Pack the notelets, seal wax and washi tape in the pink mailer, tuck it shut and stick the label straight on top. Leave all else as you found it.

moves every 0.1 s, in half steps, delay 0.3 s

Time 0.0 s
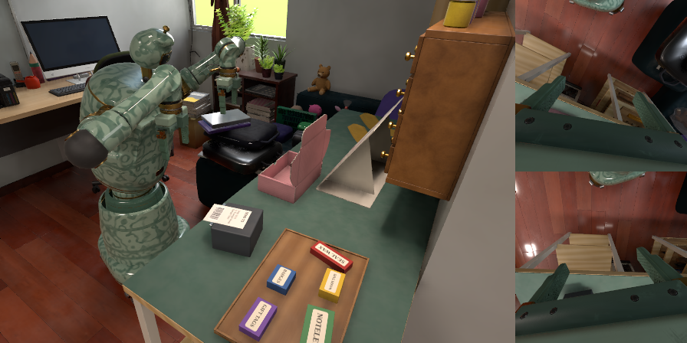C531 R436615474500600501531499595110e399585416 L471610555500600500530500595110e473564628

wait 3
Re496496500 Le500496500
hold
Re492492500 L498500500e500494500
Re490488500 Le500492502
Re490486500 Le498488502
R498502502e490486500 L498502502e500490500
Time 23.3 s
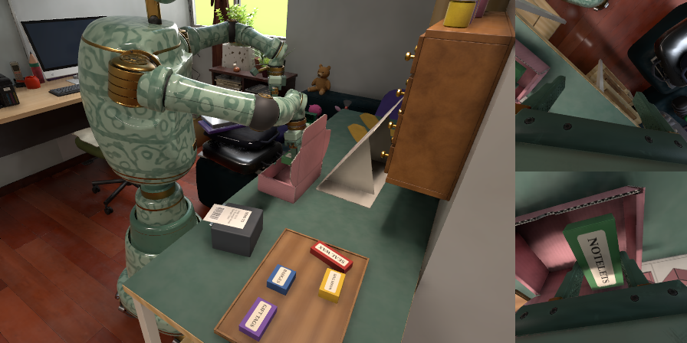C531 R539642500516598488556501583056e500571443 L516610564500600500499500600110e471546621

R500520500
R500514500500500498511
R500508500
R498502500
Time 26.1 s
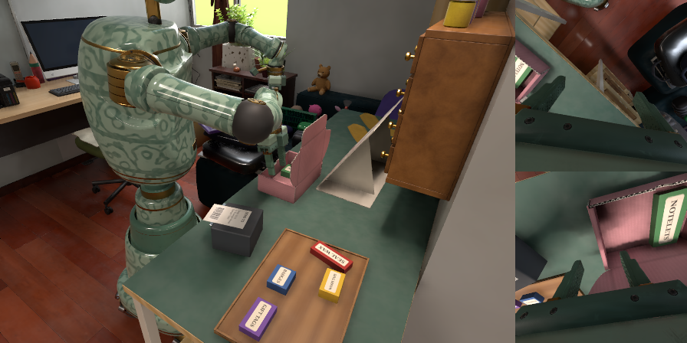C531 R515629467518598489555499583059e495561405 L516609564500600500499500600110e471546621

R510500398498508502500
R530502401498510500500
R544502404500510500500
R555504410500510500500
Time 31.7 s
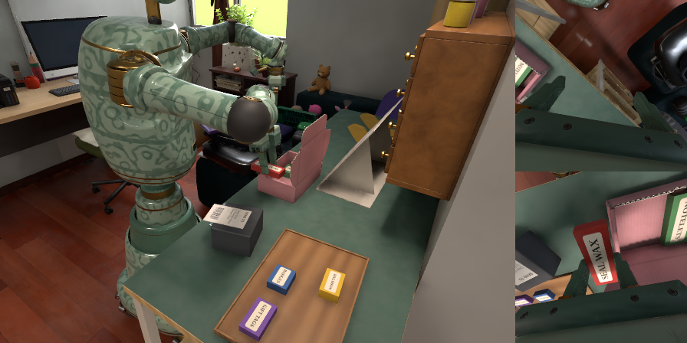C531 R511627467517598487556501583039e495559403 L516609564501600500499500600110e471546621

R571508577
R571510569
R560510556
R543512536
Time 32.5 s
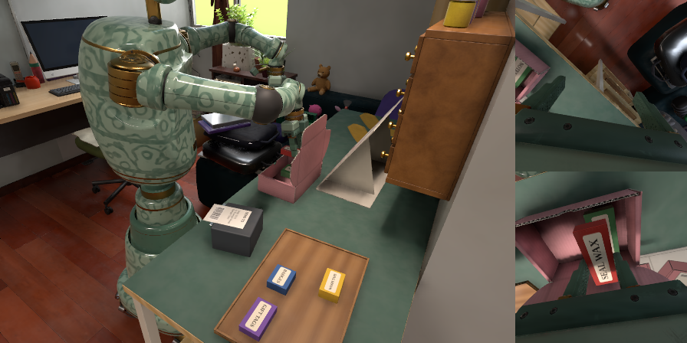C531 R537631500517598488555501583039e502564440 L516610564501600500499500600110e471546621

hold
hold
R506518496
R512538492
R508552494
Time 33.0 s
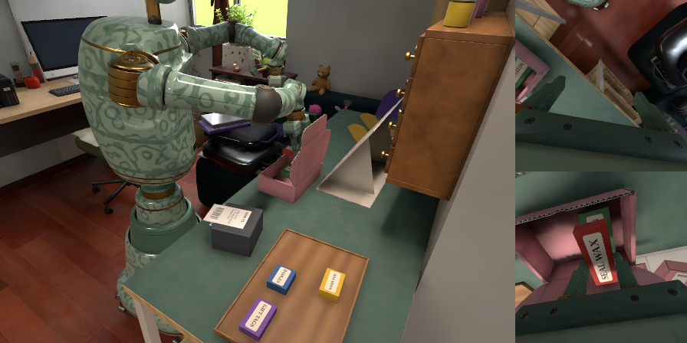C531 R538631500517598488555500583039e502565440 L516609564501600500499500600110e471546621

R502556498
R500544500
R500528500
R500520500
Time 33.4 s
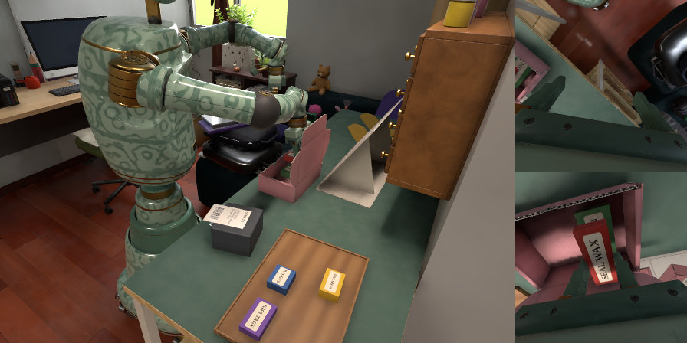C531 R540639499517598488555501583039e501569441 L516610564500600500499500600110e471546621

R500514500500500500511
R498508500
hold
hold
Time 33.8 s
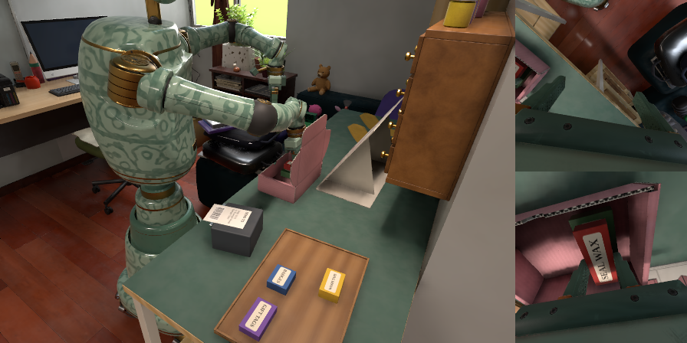C531 R540647499517598488555500583039e500574443 L516609564501600500499500600110e471546621

hold
hold
R500476498
R496452494
R483440477
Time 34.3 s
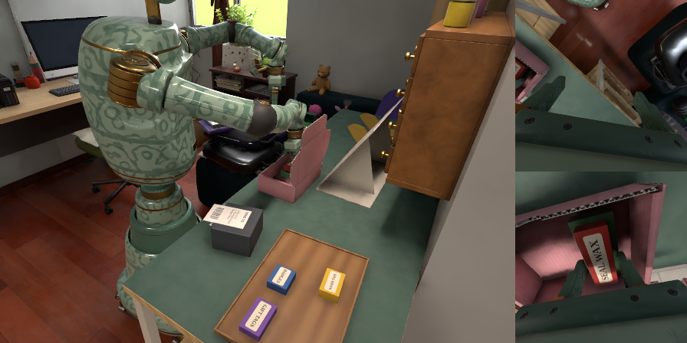C531 R540648499517598488555501583050e499575443 L516609564501600500499500600110e471546621

R468440455500500500540
R453454434
R445470418
R443480412
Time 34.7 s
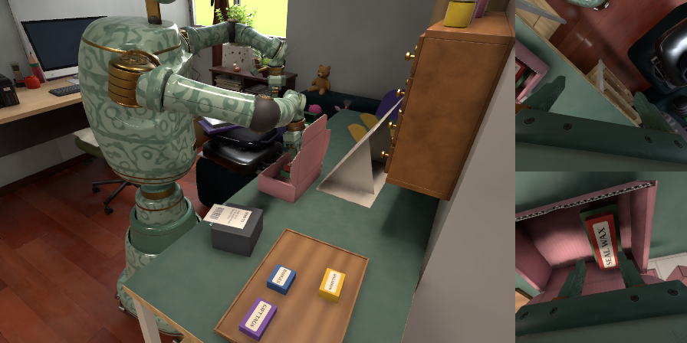C531 R537638496518598488555500584050e501570438 L516610564500600500499500600110e471546621

R445486410
R449490408
R450490406
R454492406
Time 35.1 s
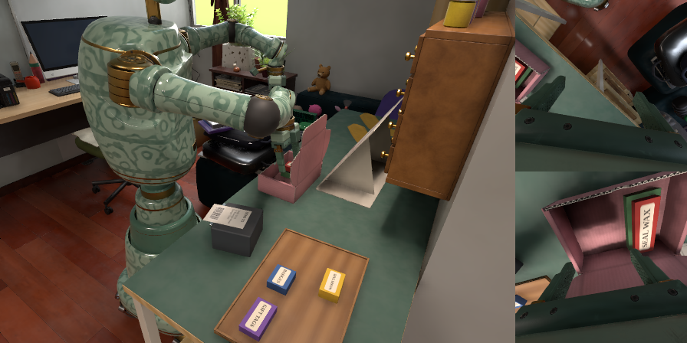C531 R526631478518598489555499584090e500563418 L516609564500600500499500600110e471546621

R458494401
R466494399
R474496397
R484498395
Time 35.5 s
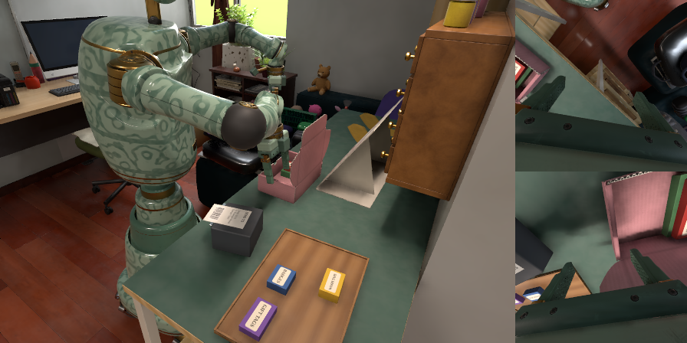C531 R516629457518598489555499584090e491560397 L516609564500600500499500600110e471546621

R494498394
R508500396500498500500
R520500399500494500500
R528502401
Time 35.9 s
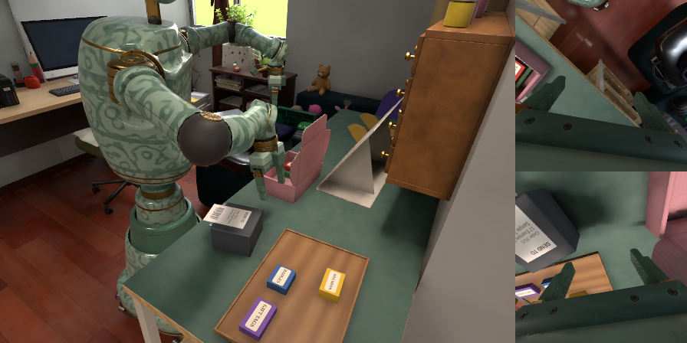C531 R511628435518598489555500584090e475559378 L516609564501600500499500600110e471546621

R538502402498496500500
R545504406498496500500
R551504408500496498500
R555506414500496498500
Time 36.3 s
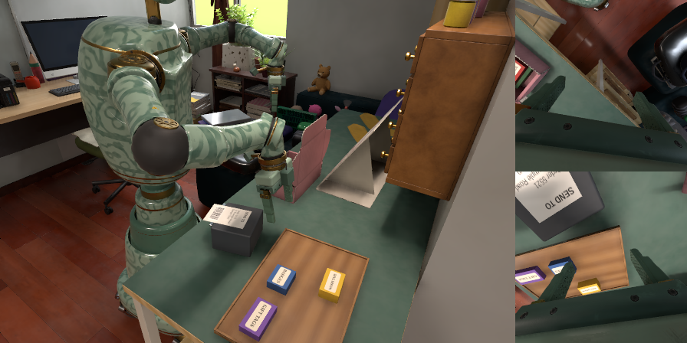C531 R516629412517598490552500585090e459558367 L516609564501600500499500600110e471546621

R557510416498496498500
R557514420498494500500
R557516424500494498500
R544520444500494498500
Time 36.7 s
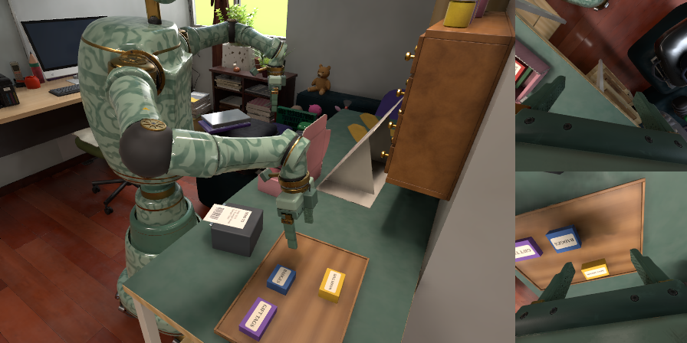C531 R527630392518598490549500587090e455558366 L516609564501600500499500600110e471546621

R531520461
R515510483498498498500
R506502498
R500500502
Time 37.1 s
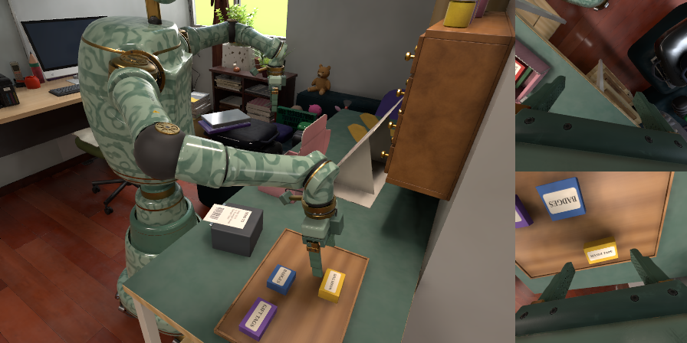C531 R538634377518598491545500589090e459560368 L516609564501600500499500600110e471546621

hold
hold
hold
R508514496
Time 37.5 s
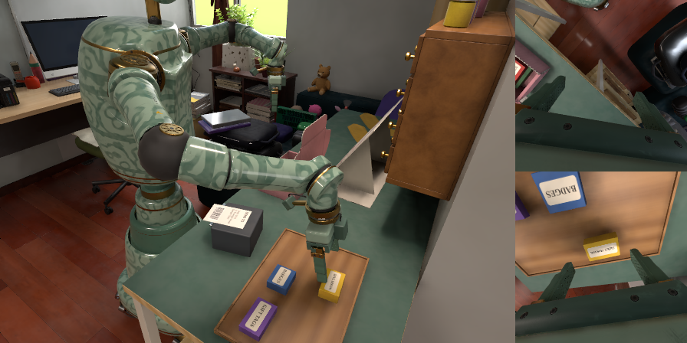C531 R539635376519598491545500589090e461561369 L516609564501600500499500600110e471546621

R518532491
R522544491500498500500
R520546491
R514540493
R506534498
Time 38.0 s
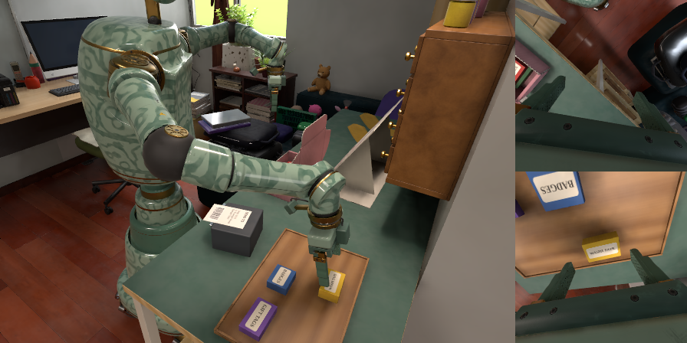C531 R541639375519598491545500589090e463563370 L516609564501600500499500600110e471546621

R502532500
R500528500
R498516500
hold
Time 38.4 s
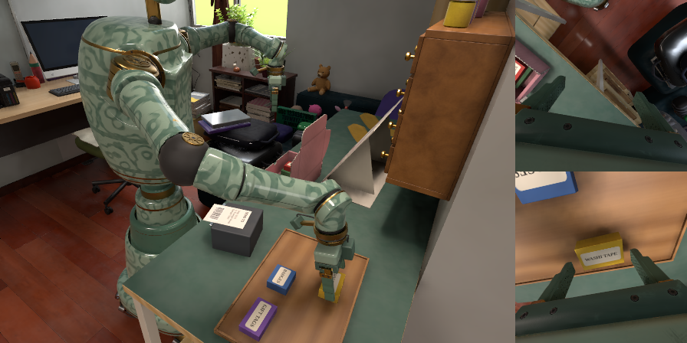C531 R544648373518598491544500590090e467567374 L516609564501600500499500600110e471546621

hold
R500498500500500500472
hold
hold
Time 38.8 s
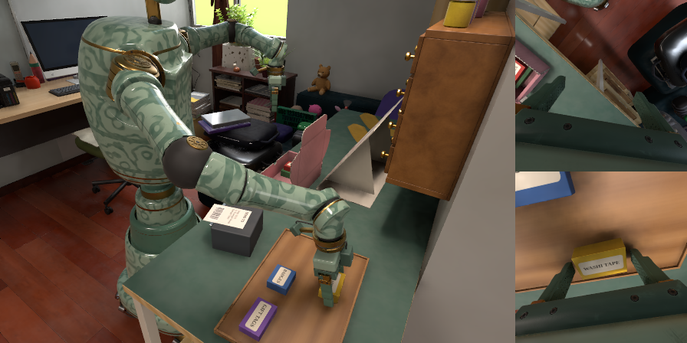C531 R544652373519598491544500590090e468569375 L516609564501600500499500600110e471546621

hold
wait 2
R498476500500500500490
R496452502e491472486
R489436516500502500500
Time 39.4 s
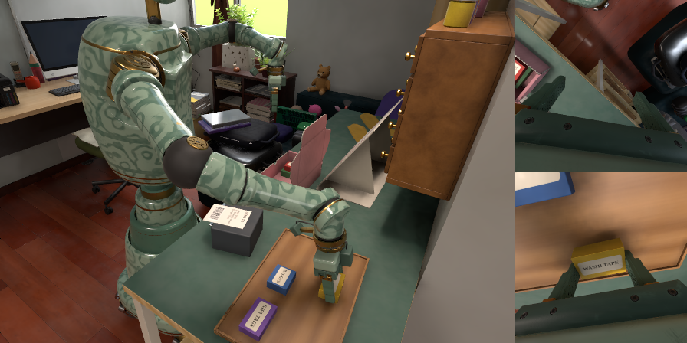C531 R544652373519598491544500590068e468569375 L516609564501600500499500600110e471546621

R479434535500504500500
R468446557500506502500
R457462576502506502500
R451470584502506502500
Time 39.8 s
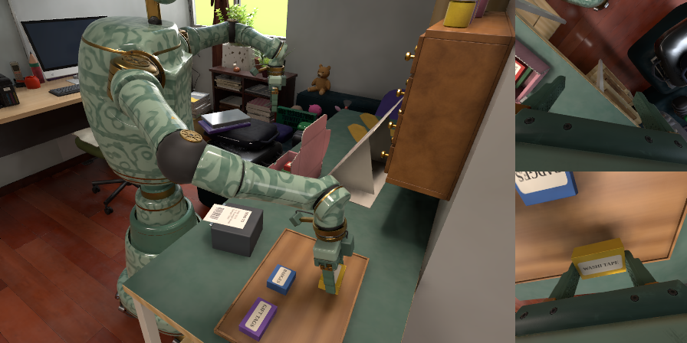C531 R543644375519598490544500590068e466564372 L516609564500600500499500600110e471546621

R447474586500504502500
R445478588500504502500
R447482588502506502500
R449484588
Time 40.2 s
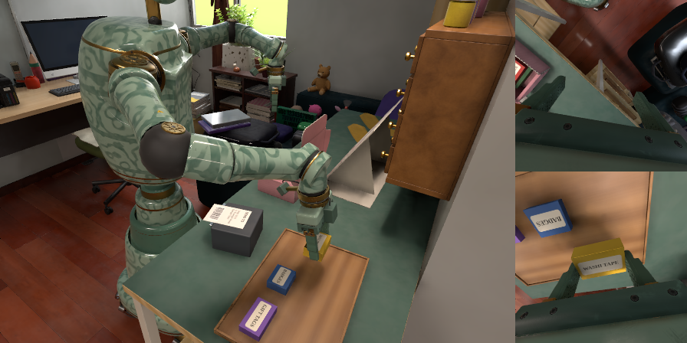C531 R535634390519598490548500588068e461560369 L516609564500600500499500600110e471546621

R449484588500504502500e522492511
R449486590500506502500
R453486592
R460490596500504500500
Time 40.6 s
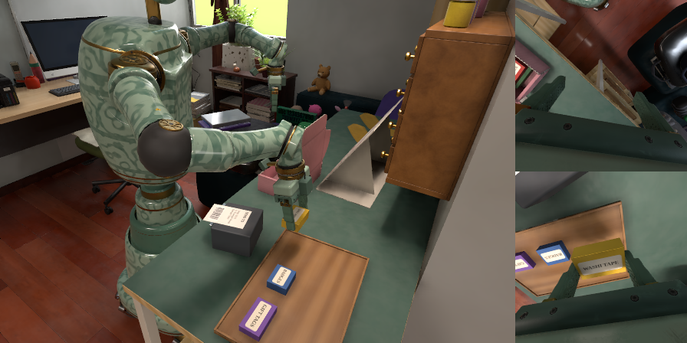C531 R524629409518598489551500586068e461559369 L516609564500600500499500600110e471546621

R468492597
R478492601500502502500
R490494600
R504500600
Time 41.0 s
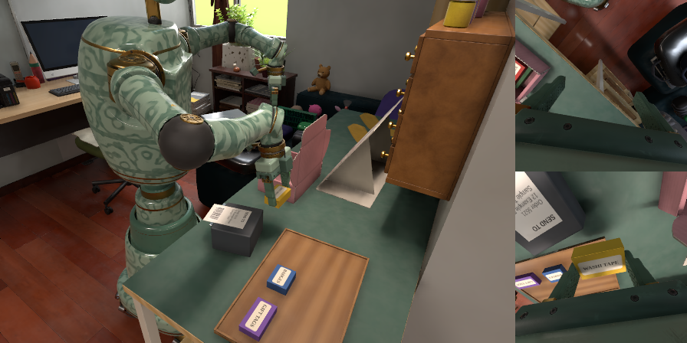C531 R514627429518598488555500584068e470558374 L516609564500600500499500600110e471546621

R518502597
R530504595
R539508593
R547512586
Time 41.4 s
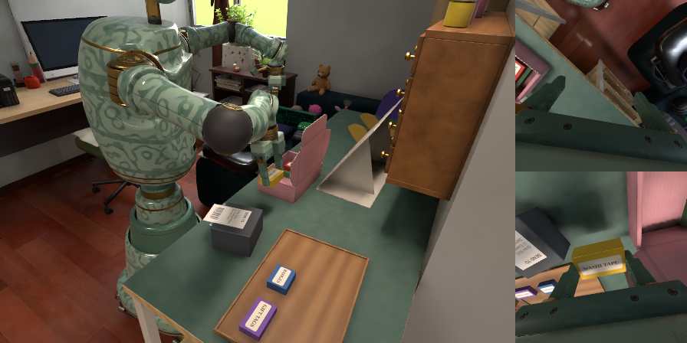C531 R512626452517598488555501583068e486558390 L516609564501600500499500600110e471546621

R549516576
R542518556
R529516537
R515510517
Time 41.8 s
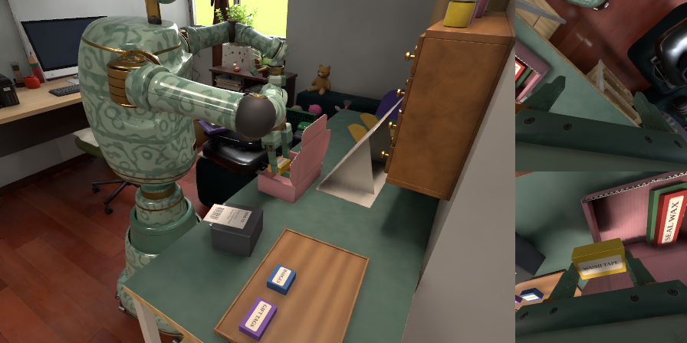C531 R520628472516598487555501583068e497560410 L516609564501600500499500600110e471546621

hold
hold
R500498500
R500502500
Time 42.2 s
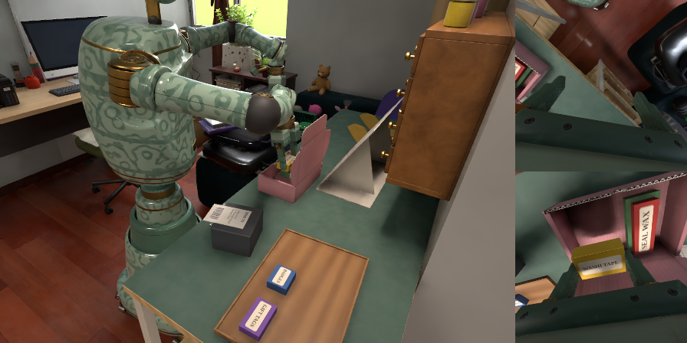C531 R527631481517598488555501583068e500563419 L516609564501600500499500600110e471546621

R506516496
R510534494
R506550496
R502560498
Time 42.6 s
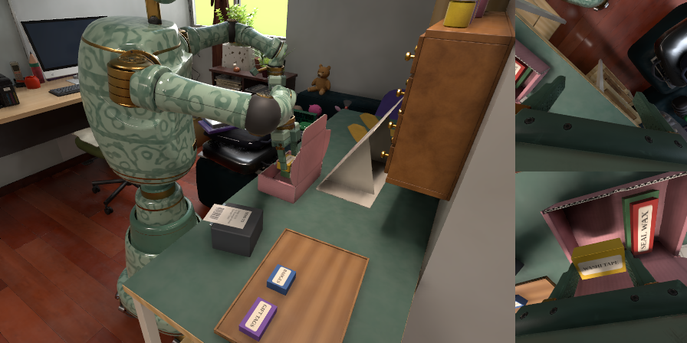C531 R527632482517598488555500583068e500563419 L516609564501600500499500600110e471546621

R500560498
R500556500
R500542500
R498528500
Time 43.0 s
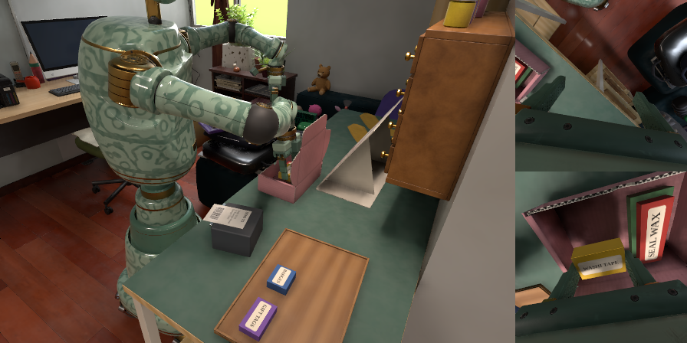C531 R529642481517598488555501583068e499570420 L516609564501600500499500600110e471546621

R498518500
R500514500502500498512
R500508500
R500500498500500500500
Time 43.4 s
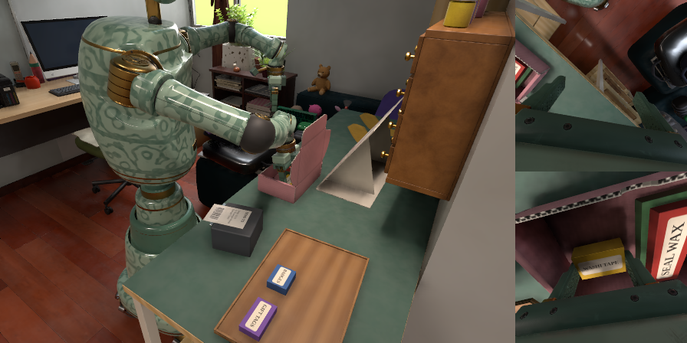C531 R529652480517598488555501583068e497576422 L516609564501600500499500600110e471546621

hold
hold
R498500500
hold
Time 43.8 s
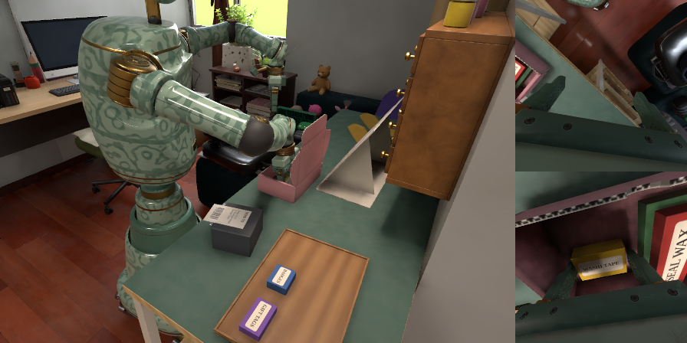C531 R529654480517598489555500583080e497577422 L516609564501600500499500600110e471546621

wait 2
R500482500 L512498494496512496460
R500462500 L523494485492524490460
R498450500 L529492481487530486460
R498446500 L529494481487532486500
R498442498 L529494481487532486500
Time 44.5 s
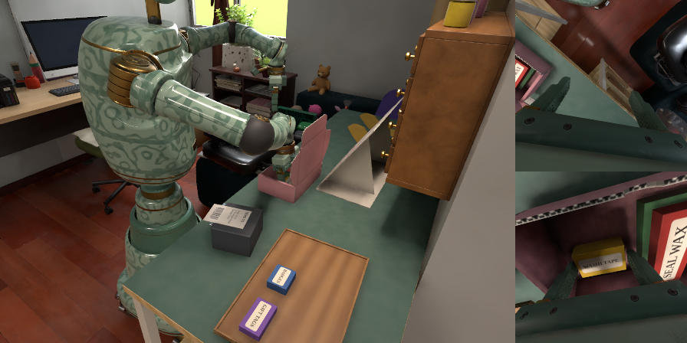C531 R529651480518598489555500583080e497577421 L518609563503600497506502600080e471546621

R496436494 L529494479487532486500
R494432490 L529492479487532486500
R489430486498500500460 L529492477487534486500
R483432479498500502460 L529492479487534486500
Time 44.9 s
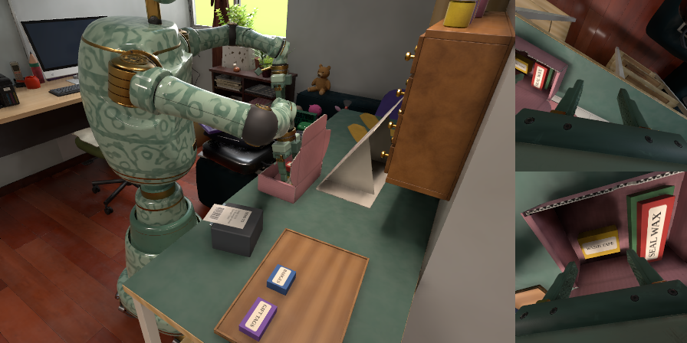C531 R529639480518598489555499583080e499569419 L525608559510599486530510595056e471549621

R481434471500500502460 L529492479485532487500
R481434465500502500460 L529492479485532487500
R481436463 L527492479487532486500
R483440463498496502500 L527492479487532486500
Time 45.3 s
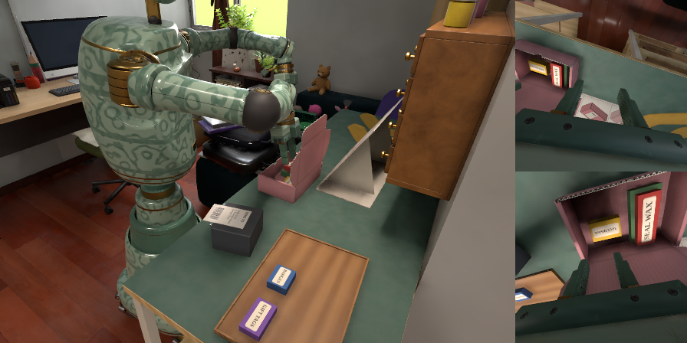C531 R526624476518598489555500584040e499559414 L532606554515595474555514582056e472552620

R485442463498492502500 L527492479487532486500
R489446464500486502500 L527492479487532486500
R491450466500478502500 L527490479487532486500
R491452466500474502500 L525490479487532486500
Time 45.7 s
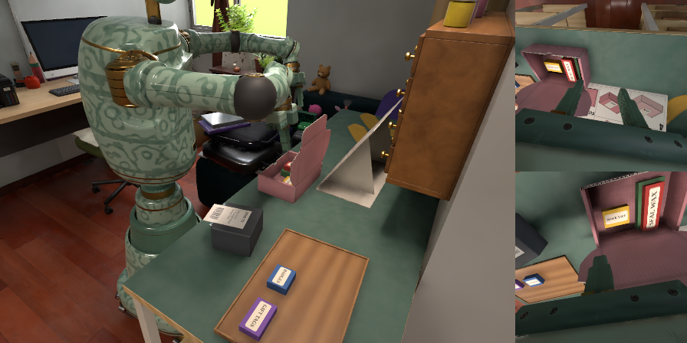C531 R522610468518598489553500584000e496549406 L538605549516590460575515564056e474556618

R491452466500474504500e475490461 L525492479487534486500
R491456470498474504500 L525492479487532486500
R493460472498474502500 L527492479487532486500
R493468474500476502500 L525490481487532486500
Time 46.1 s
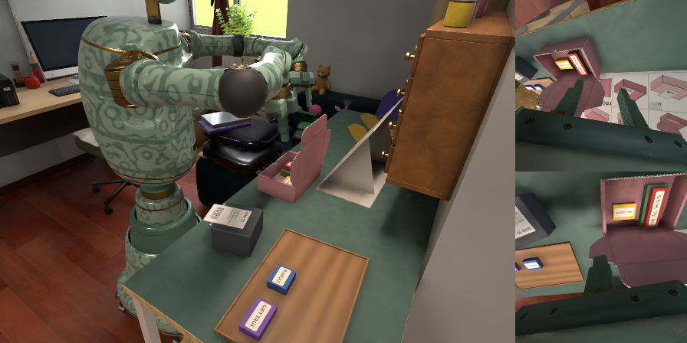C531 R520599461519598493539500592000e491543396 L544603544513585448590512542056e477559615

R493478476500476502500 L523492481487532486500
R495486482500478502500 L523492481487530486500
R496496490500480502500 L519494483490526490500
R498500494500488500500 L510496492494514494500
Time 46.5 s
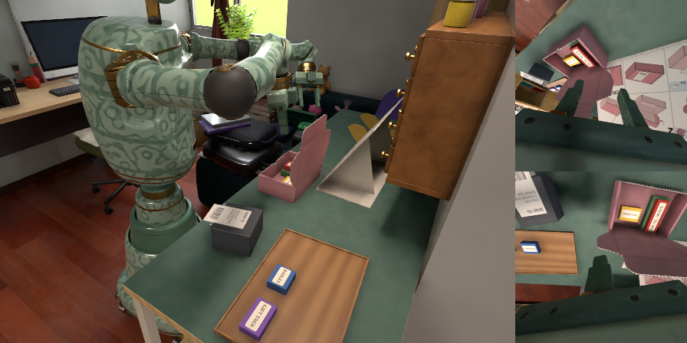C531 R519591455518598496520500598000e486541389 L550601540506578438598506517056e482563609

hold
R498498500
hold
hold
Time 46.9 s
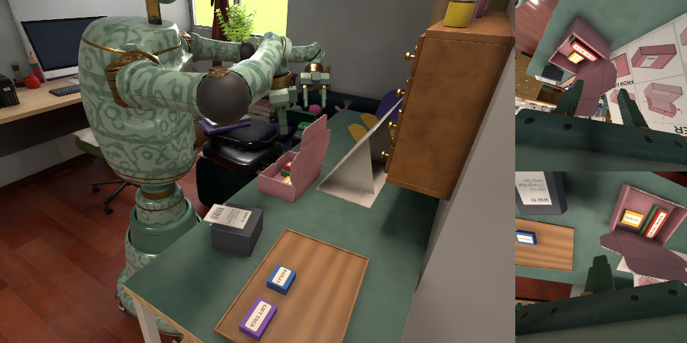C531 R518590452518598499507500600000e483542386 L554600537501574433600500501056e487565603

B500505494
B500513484
B499522473
L500500502 B499530463
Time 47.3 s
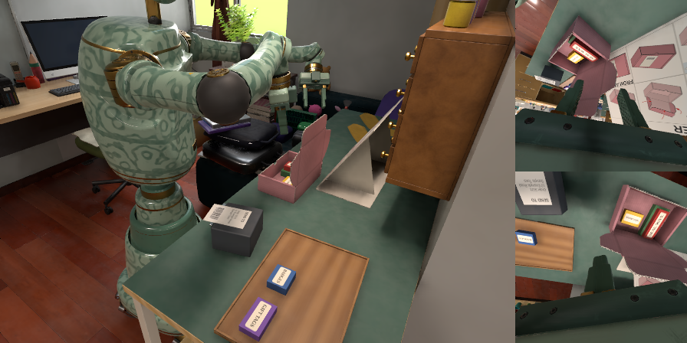C531 R518590452518598499508500600000e483542386 L554600537501574433600500501056e486565603

B499538453
B499545446
B500550440
B500552436
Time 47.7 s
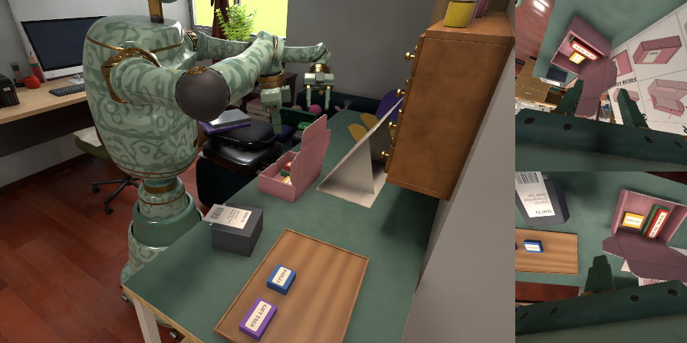C531 R513590453517598497517500598000e474542390 L557600534494574433600500492056e494565606

B500554434
B500555433
B499551437
B499548441
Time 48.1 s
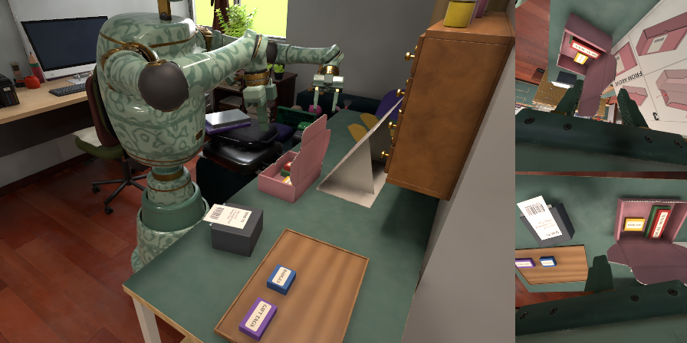C531 R503590457516598494536500593000e454542401 L561600527482574435596500473056e513565609

B499544446
B499537456
B499530464
B500521474
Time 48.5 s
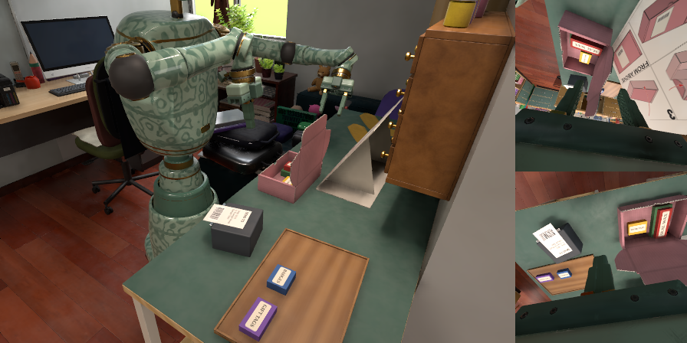C531 R494590462515598491553500585000e434542417 L564600520470574440589500455056e533565610

B500512486
hold
L498498500
hold
